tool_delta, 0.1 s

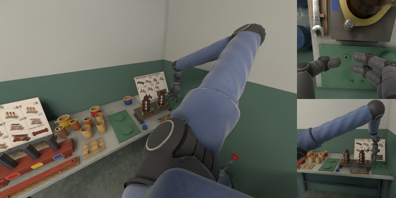R 261 557 865, -1 100 -1, -52 0 85, 24, tips 0 -24 158, 15 22 160, -15 22 160. Base. Head -68 32. Camera 641, 0 53 85, 100 0 0

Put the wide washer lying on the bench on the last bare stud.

R480501542499498507501t500500500i500500500m500500500 B500500500 E501500
